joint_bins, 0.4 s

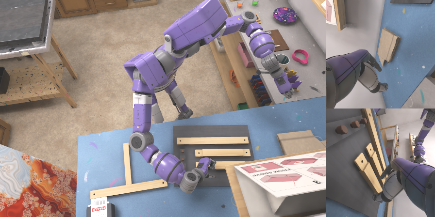R joints 65 42 -34 71 107 -83 -139, 551 -202 75, 53 47 -71, -66 75 0, 31, tips 15 15 124, 15 78 125, 6 43 74, -10 40 66. L joints 74 78 -59 112 36 -44 -3, 559 397 165, 45 54 -71, -77 64 0, 24, tips 15 -20 124, 15 -74 125, 6 -43 74, -10 -41 66. Torso joints 445. Base. Camera 629 -557 1230, -39 31 -87, 68 73 -4

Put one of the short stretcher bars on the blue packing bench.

128 128 128 128 128 128 128 82 128 128 128 128 128 128 128 128 128 128 128 128 128 128 128 128 128 128 128 64 128 128 128 128 128 128 128 128 128 128 128 128 128 133 143 144
